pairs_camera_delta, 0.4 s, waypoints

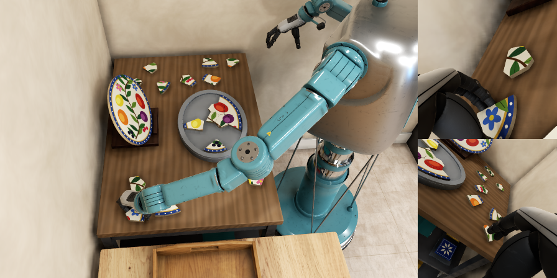R 300 -376 1525, -2 62 78, -100 -6 3, 96, tips 15 -12 123, 21 106 124, 4 106 125. L -229 231 1208, -2 62 78, 88 38 -28, 51, tips 15 -10 124, 24 -74 125, 7 -79 125. Base. Camera 1107, 2 -62 -78

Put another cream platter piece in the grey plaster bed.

R: rotation rx=+0.1 ry=+0.1 rz=+0.1 thumb thumb_x=+0 thumb_y=+0 thumb_z=+0 index index_x=+0 index_y=+0 index_z=+0 middle middle_x=+0 middle_y=+0 middle_z=+0 | L: position x=+0 y=-13 z=-14 rotation rx=+0.2 ry=+0.3 rz=+0.3 grip=-14 thumb thumb_x=+0 thumb_y=-11 thumb_z=+0 index index_x=+0 index_y=+8 index_z=-1 middle middle_x=+0 middle_y=+7 middle_z=-1 | base forward=+0 left=+0 turn_left=+0.0
